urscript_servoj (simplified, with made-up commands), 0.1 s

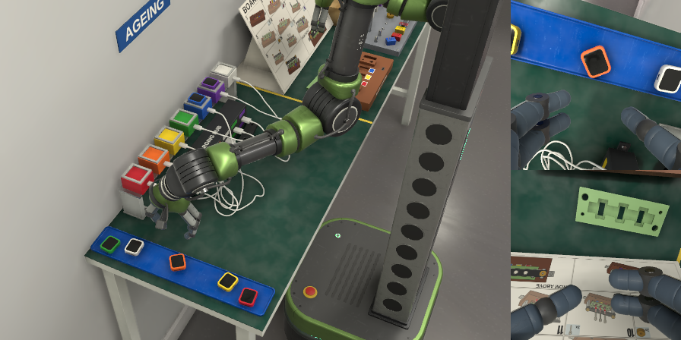R joints 1 -24 123 -39 -88 -100, 337 -290 157, 8 1 -100, -15 99 0, 22, tips 0 -20 130, 12 19 131, -12 19 131. L joints 58 2 93 33 -72 130, 359 551 116, 1 -8 -100, 98 18 0, 46, tips 0 32 146, 12 -31 147, -12 -31 147. Torso joints 827. Base. Camera -214 1330 1292, 30 -63 -72, -90 -43 0
right: servoj([0.0123, -0.4137, 2.1505, -0.6720, -1.5330, -1.7512])
right: rq_move(210)
right: set_thumb([0.000, -0.020, 0.130])
right: set_index([0.012, 0.019, 0.131])
right: set_middle([-0.012, 0.019, 0.131])
left: servoj([1.0186, 0.0306, 1.6316, 0.5745, -1.2536, 2.2685])
left: rq_move(162)
left: set_thumb([0.000, 0.032, 0.146])
left: set_index([0.012, -0.031, 0.147])
left: set_middle([-0.012, -0.031, 0.147])
set_torso([0.827])
set_base([0.000, 0.000, 0.0000])

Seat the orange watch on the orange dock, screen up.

right: rq_move(211)
right: set_middle([-0.012, 0.020, 0.131])
left: servoj([1.0209, 0.0189, 1.5397, 0.4274, -0.9789, 2.5579])
left: set_middle([-0.012, -0.030, 0.147])
set_base([0.000, 0.000, -0.0004])
